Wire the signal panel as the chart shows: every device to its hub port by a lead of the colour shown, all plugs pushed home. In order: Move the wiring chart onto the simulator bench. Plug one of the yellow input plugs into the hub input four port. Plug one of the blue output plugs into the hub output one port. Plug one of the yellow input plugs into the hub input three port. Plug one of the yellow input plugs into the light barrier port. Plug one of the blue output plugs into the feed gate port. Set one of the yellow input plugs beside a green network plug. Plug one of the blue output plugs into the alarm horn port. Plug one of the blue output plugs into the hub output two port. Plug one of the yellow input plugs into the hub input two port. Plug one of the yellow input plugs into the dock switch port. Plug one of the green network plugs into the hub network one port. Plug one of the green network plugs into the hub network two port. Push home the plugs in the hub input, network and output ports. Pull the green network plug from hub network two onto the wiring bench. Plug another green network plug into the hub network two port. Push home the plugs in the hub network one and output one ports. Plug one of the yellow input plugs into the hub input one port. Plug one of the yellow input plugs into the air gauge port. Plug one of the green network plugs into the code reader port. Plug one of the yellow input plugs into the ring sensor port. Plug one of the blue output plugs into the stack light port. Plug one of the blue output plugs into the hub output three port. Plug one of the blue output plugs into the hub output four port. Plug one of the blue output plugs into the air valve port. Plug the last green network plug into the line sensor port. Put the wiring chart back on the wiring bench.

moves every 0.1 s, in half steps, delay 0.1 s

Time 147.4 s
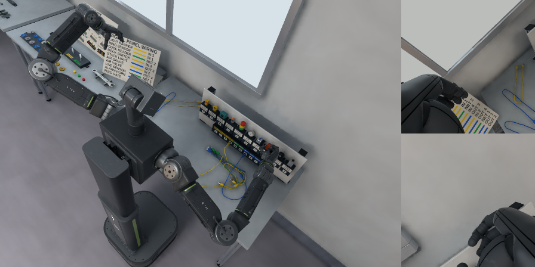C552 R610750430478526594597500523014t515521591i514558591m505537563r492534555l482533550e551754326 L417700531500600500433500425081t513510603i518411604m503410605r489410602l476412586e359694466

Rt500493508i498509510
Rt500481513i498521513
Rt499474511i499523509
Rt500476504i501518502
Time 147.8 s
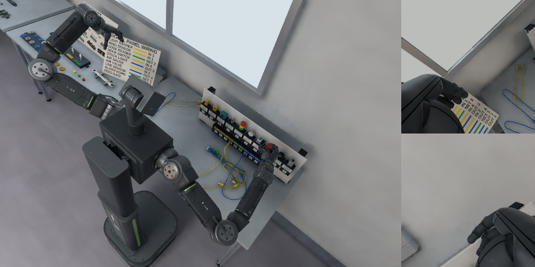C552 R610750430478526594597500523035t515508602i512575604m505537563r492534555l482533550e551754326 L417700530500600500433500425081t513510603i518411604m503410605r489410602l476412586e359694466

Rt498487500i501510499
Rt499494499
hold
R499500499t500501500i500499500
R495526488493506498500t500507501i500494501
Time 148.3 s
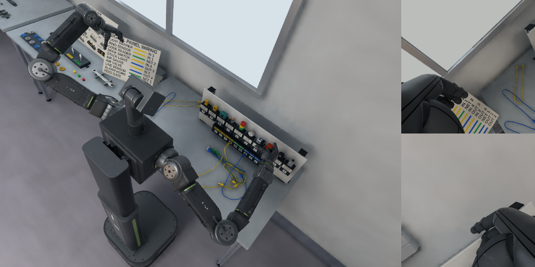C552 R610750430478526594597500523060t513490603i513589604m505537563r492534555l482533550e551754326 L417700531500600500433500425081t513510603i518411604m503410605r489410602l476412586e359694466

R490562474485516498500t500512501i500489501
R485596462478524496500t500515501i500485501
R483614454473530497500t500513500i500486500
R480622451470530497500t500513500i500487500
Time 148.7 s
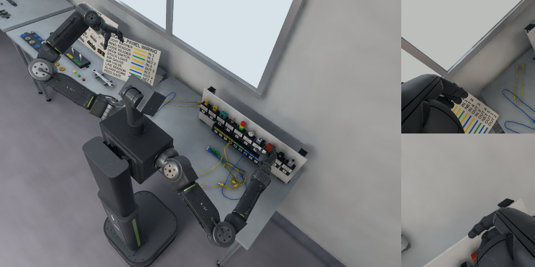C552 R610758427484531594599500517043t513501605i513577605m505537563r492534555l482533550e548756324 L417700531500600500433500425081t513510603i518411604m503410605r489410602l476412586e359694466

R480624451470532497500t500514500i500488500
R482626452469532498500t500513500i500488500
R482626452470532500500i500490500
R483626454469532501500i500495500
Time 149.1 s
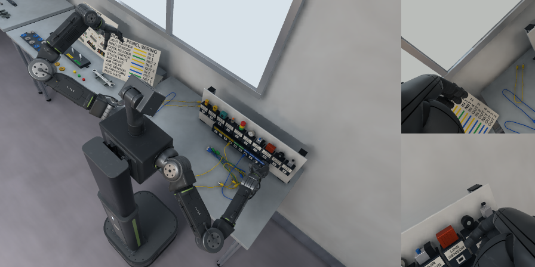C552 R607777420499545589600500501019t513517605i513561605m505537563r492534555l482533550e538767322 L417700530500600500433500425081t513510603i518411604m503410605r489410602l476412586e359694466

R483626454470530502500t500503500i500496500e431572518
R483626454469532504500t499500500i500499500e432566523
R483628454468532507500t500508498i501491498m500500499r500500499l501500499
R483628454468532507500t500502500i500499500m500499500r499500500
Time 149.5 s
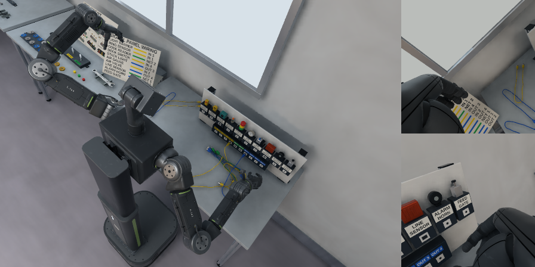C552 R605797412513559580599500484011t513522605i513555605m505537563r492534555l482533550e527779325 L417700530500600500433500425081t513510603i518411604m503410605r489410602l476412586e359694466

R483628454470532508500t501509498i501492498m500500499r500500499l500500499
R484628458471532510500t500498501i499504501m500500501r500500501l500499500
R485630465470532511500e451558554
R490618477474528510500t499496501
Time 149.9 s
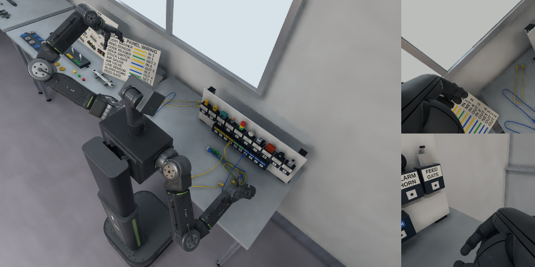C552 R603817405523571567595500468002t513528603i514549604m505537562r492534555l482533550e517789330 L417700530500600500433500425081t513510603i518411604m503410605r489410602l476412586e359694466

R492600488478524509500
R496570496485516508500m500500499
hold
hold
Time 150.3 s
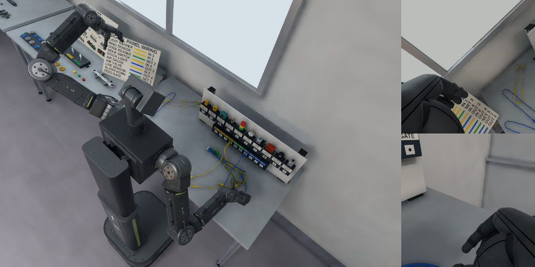C552 R602833401527580554590500456008t513524604i513554605m505537563r492534556l482532550e512796338 L417700531500600500433500425081t513510603i518411604m503410605r489410602l476412586e359694466

hold
R500502500
hold
hold
R508504515
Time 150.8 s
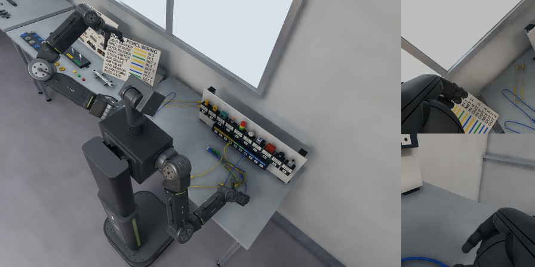C552 R602835401527581552589500454008t513524604i513554605m505537562r492534556l482532550e512797340 L417700531500600500433500425081t513510603i518411604m503410605r489410602l476412586e359694466

R516510534
R521520545
R521528545
R515534532
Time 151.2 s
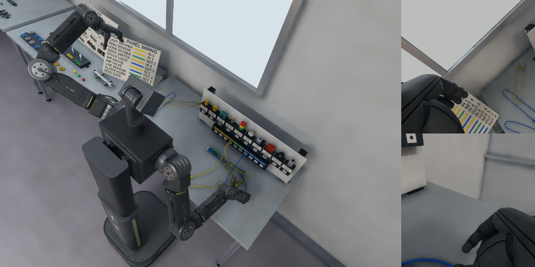C552 R604837406527581552589500454008t513524604i513554605m505537562r492534556l482532550e514799343 L417700530500600500433500425081t513510603i518411604m503410605r489410602l476412586e359694466

R509534519e507512523
R502532509e503508513
R501526501
R500518500
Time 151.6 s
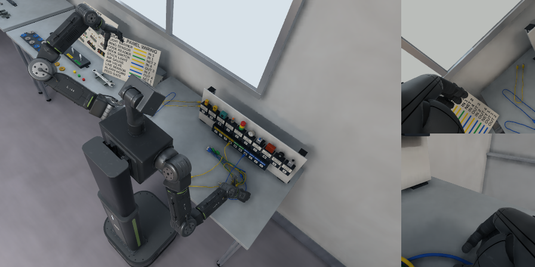C552 R606842409527581552589500454008t513524604i513554605m505537562r492534556l482532550e515801348 L417700531500600500433500425081t513510603i518411604m503410605r489410602l476412586e359694466

hold
hold
Rt500501500i500499500
Rt500505500i501495500
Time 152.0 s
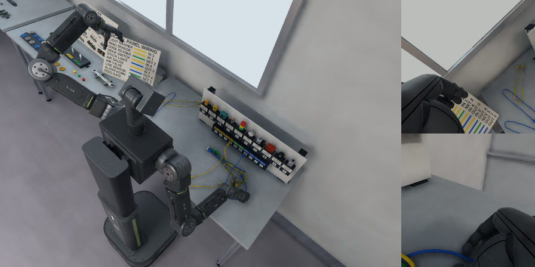C552 R606844409527581552589500454008t513525604i513554605m505537562r492534556l482532550e515801349 L417700531500600500433500425081t513510603i518411604m503410605r489410602l476412586e359694466

hold
Rt499505500i500495500
Rt499505500i500495500
Rt499505500i500495500
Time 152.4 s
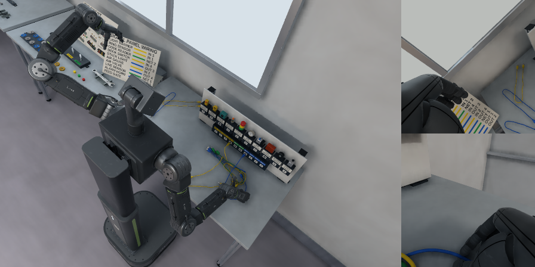C552 R605844409527581552589500454001t514529605i513549606m505537562r492534556l482532550e515801349 L417700531500600500433500425081t513510603i518411604m503410605r489410602l476412586e359694466

Rt499505500i501494500
Rt499506500i501494499
Rt499506500i501494499
Rt499508499i501494498
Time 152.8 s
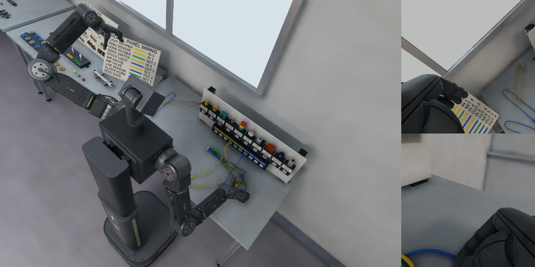C552 R605844409527581552589500454000t514533606i514545606m505537562r492534556l482532550e515801349 L417700531500600500433500425081t513510603i518411604m503410605r489410602l476412586e359694466

Rt499508497i501494498l500501500
Rt500516495i502487495m500500498r500500498l500501499
Rt501525491i504481491m500500497l501500498
Rt501526490i503480490r500500497l501500498
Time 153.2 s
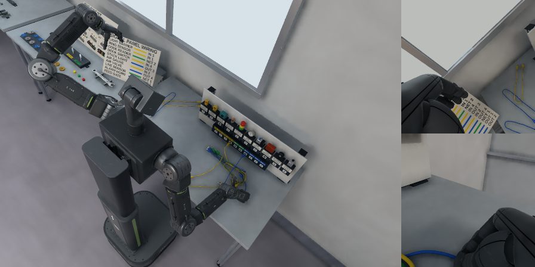C552 R605844409527581552589500454000t514534606i515540605m505537561r492534555l482533549e515801349 L417700531500600500433500425081t513510603i518411604m503410605r489410602l476412586e359694466

Rm500500497l501500498
Rr500500498l500500498
Rm500500497r500500498l500500498
Rr500500498l500500498
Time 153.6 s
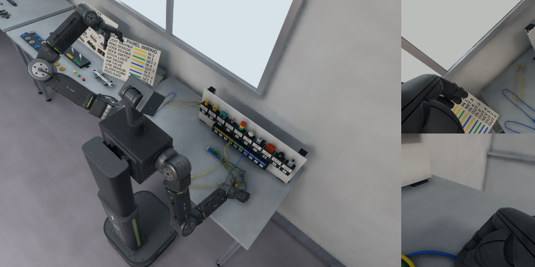C552 R606844410527581552589500454000t513534606i515540605m505537558r492533552l483533547e515801349 L417700531500600500433500425081t513510603i518411604m503410605r489410602l476412586e359694466

Rm500500497r500500498
Rr500500498l500501498
Rm500500498r500500498
Rm500500498r500501498
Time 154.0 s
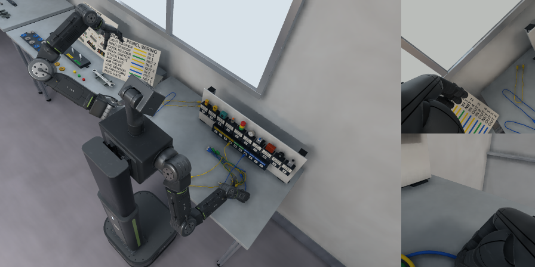C552 R606844410527581552589500454000t513534606i515541605m505537555r492533549l482534544e515801349 L417700531500600500433500425081t513510603i518411604m503410605r489410602l476412586e359694466

Rm500501498l500501499
hold
Rr499501499l500501499
hold
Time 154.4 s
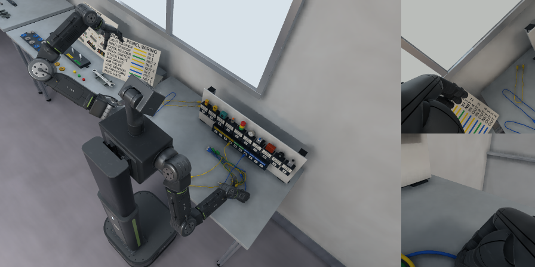C552 R606844410527581552589500454000t513535606i515541605m505538553r492534548l482535543e515801349 L417700531500600500433500425081t513510603i518411604m503410605r489410602l476412586e359694466

hold
Rr500501499
hold
hold
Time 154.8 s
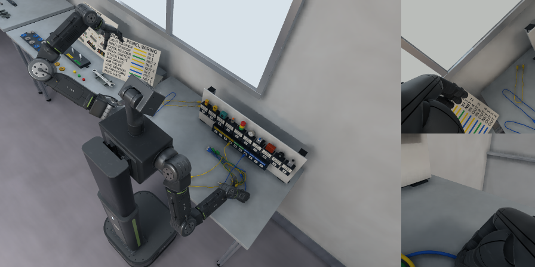C552 R606844410527581552589500454000t513535606i515541605m505538553r491535547l482535543e515801349 L417700531500600500433500425081t513510603i518411604m503410605r489410602l476412586e359694466

R503488497r500501500
R504472496
R507446496
R509426498
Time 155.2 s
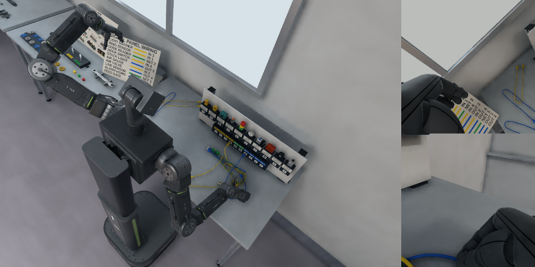C552 R606842409527581552589500454000t511535605i515541605m505538553r492536547l482535543e516801348 L417700531500600500433500425081t513510603i518411604m503410605r489410602l476412586e359694466

R509410498e525482478
R509402498e531480478
R510400499t502504499i499501500m500499501r500500501l500500501e535478480
R510398499t502501499m500499504r500499504l501499503e536480484
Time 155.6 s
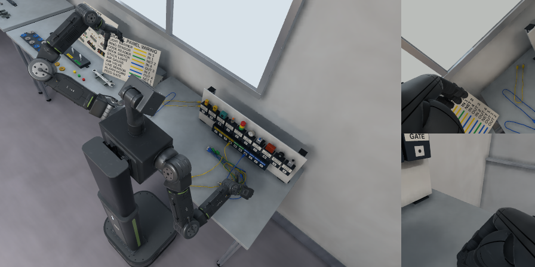C552 R607829409527581552589500454000t510536605i515541605m505538553r492536547l482535543e519799345 L417700531500600500433500425081t513510603i518411604m503410605r489410602l476412586e359694466

R510398499m500499506r500498505l501498505e539480487
R508398501t501502499m500499506r500498505l501498505e542480490
R508396501t502507498i501494498l500499502e544478493
R508396501t502508498i501494498m500500501r500500501e547478496
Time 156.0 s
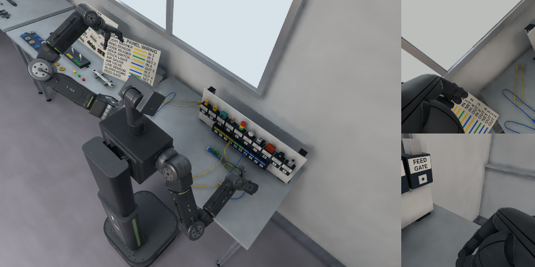C552 R609813409527581552589500454000t511534605i514543605m505536559r492534553l482533548e524796343 L417700531500600500433500425081t513510603i518411604m503410605r489410602l476412586e359694466

R507398499m500500499r500501499l500501499e550476499
R509400498t501506498m500500498r500501498e556468494
R507412499i501495499e566442469
R507430499e568422453
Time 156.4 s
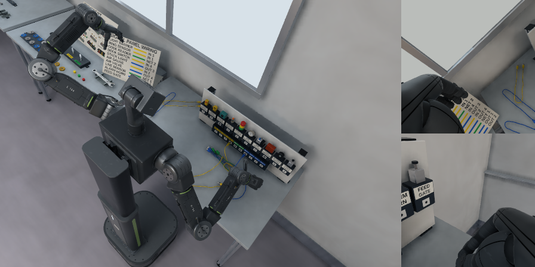C552 R610798409527581552589500454000t512535605i514543605m505536558r492535552l482534547e532792342 L417700531500600500433500425081t513510603i518411604m503410605r489410602l476412586e359694466

R503454500t501505498i501496499e552432457
Rt501504498i501498499m500500501r500499501e531456472
Rt501504498m500500502r500499502l500499501
Rt501505498
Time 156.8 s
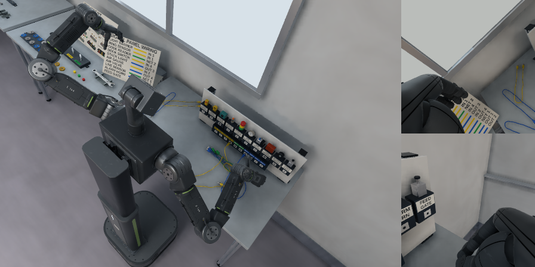C552 R611791409527581552589500454000t512534605i515542605m505536558r492534552l482534547e540783336 L417700530500600500433500425081t513510603i518411604m503410605r489410602l476412586e359694466

Rt501504499i500501500m500500502
Rt501504499r500500501l500500501
Rm500500502r500500501
Rt501504499r500500501l500500501
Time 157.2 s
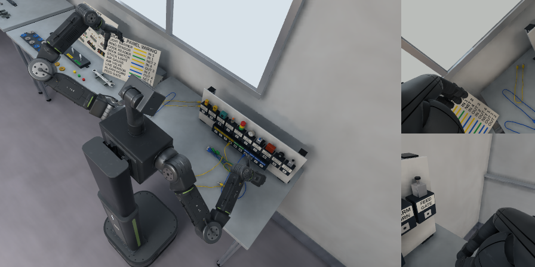C552 R611791409527581552589500454000t512532605i515541605m505536561r492534554l482533548e541782336 L417700531500600500433500425081t513510603i518411604m503410605r489410602l476412586e359694466

R501500499r500500501
hold
hold
Ri500502500
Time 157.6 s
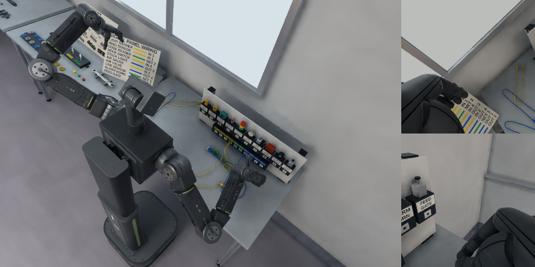C552 R611791409527581552589500454000t512532605i515541605m505536562r492534555l482533549e541782336 L417700531500600500433500425081t513510603i518411604m503410605r489410602l476412586e359694466

hold
hold
hold
hold
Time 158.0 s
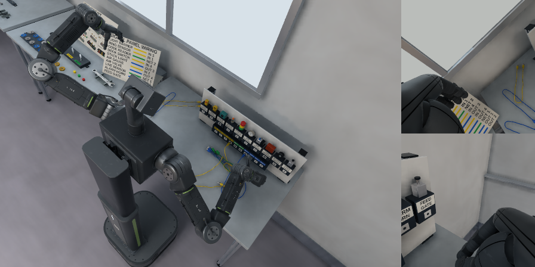C552 R611791409527581552589500454000t512532605i515541605m505536562r492534555l482533549e541782336 L417700531500600500433500425081t513510603i518411604m503410605r489410602l476412586e359694466

hold
hold
hold
hold
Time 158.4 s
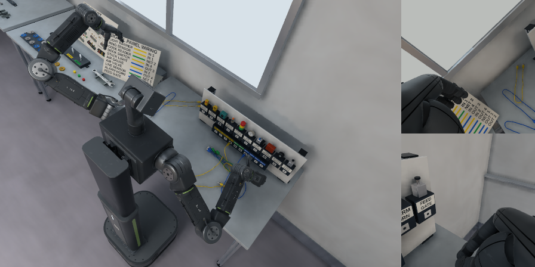C552 R611791409527581552589500454000t512533605i515541605m505536562r492534555l482533549e541782336 L417700531500600500433500425081t513510603i518411604m503410605r489410602l476412586e359694466

hold
hold
hold
hold
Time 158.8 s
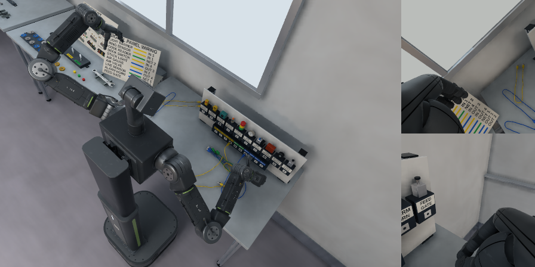C552 R611791409527581552589500454000t512533605i515541605m505536562r492534555l482533549e541782336 L417700531500600500433500425081t513510603i518411604m503410605r489410602l476412586e359694466

hold
hold
Ri500501500
hold
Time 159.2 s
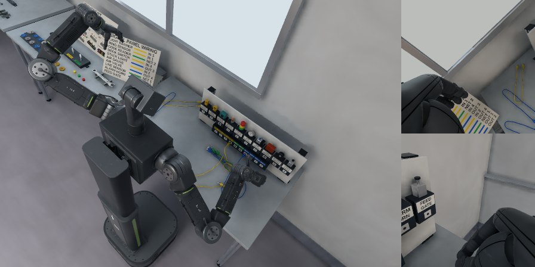C552 R611791409527581552589500454000t512533605i515542605m505536562r492534555l482533549e541782336 L417700531500600500433500425081t513510603i518411604m503410605r489410602l476412586e359694466

hold
hold
hold
hold
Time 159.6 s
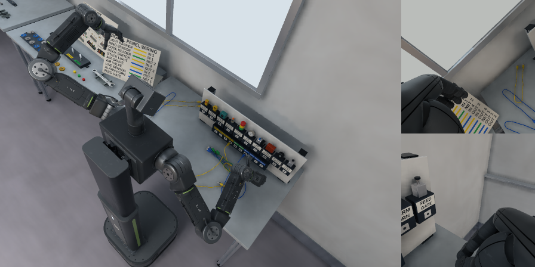C552 R611791409527581552589500454000t512533605i515541605m505536562r492534555l482533549e541782336 L417700531500600500433500425081t513510603i518411604m503410605r489410602l476412586e359694466

hold
hold
hold
hold
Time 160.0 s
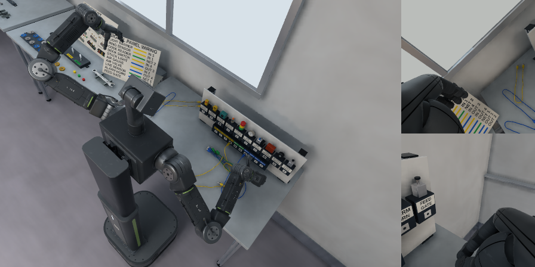C552 R611791409527581552589500454000t512533605i515541605m505536562r492534555l482533549e541782336 L417700531500600500433500425081t513510603i518411604m503410605r489410602l476412586e359694466

hold
hold
hold
hold
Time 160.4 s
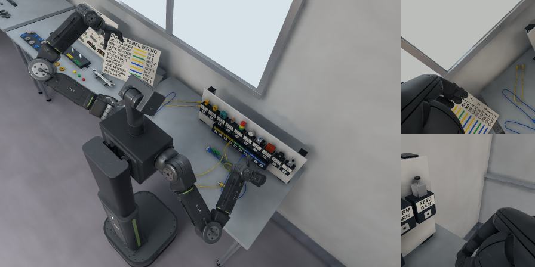C552 R611791409527581552589500454000t512533605i515541605m505536562r492534555l482533549e541782336 L417700531500600500433500425081t513510603i518411604m503410605r489410602l476412586e359694466

hold
hold
hold
hold
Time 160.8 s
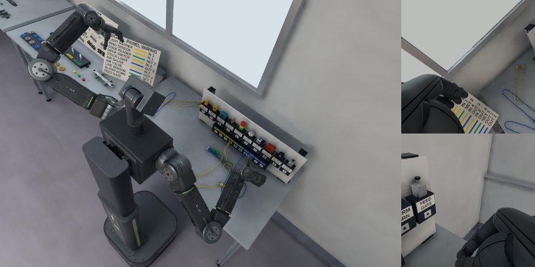C552 R611791409527581552589500454000t512533605i515541605m505536562r492534555l482533549e541782336 L417700531500600500433500425081t513510603i518411604m503410605r489410602l476412586e359694466

hold
hold
hold
hold
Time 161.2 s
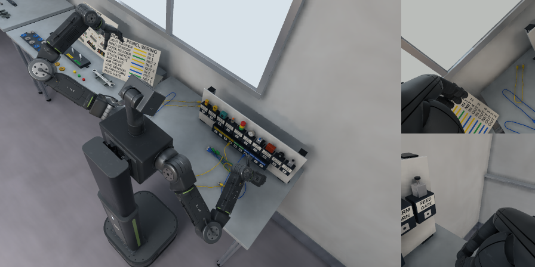C552 R611791409527581552589500454000t512533605i515541605m505536562r492534555l482533549e541782336 L417700531500600500433500425081t513510603i518411604m503410605r489410602l476412586e359694466

hold
hold
hold
hold
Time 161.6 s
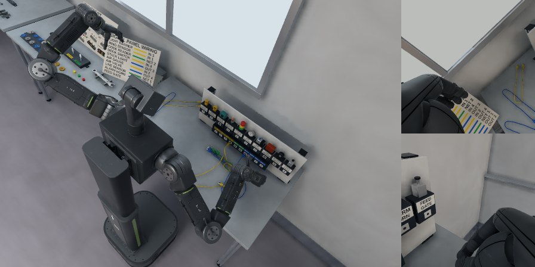C552 R611791409527581552589500454000t512533605i515542605m505536562r492534555l482533549e541782336 L417700531500600500433500425081t513510603i518411604m503410605r489410602l476412586e359694466

hold
hold
Rm500500499
hold
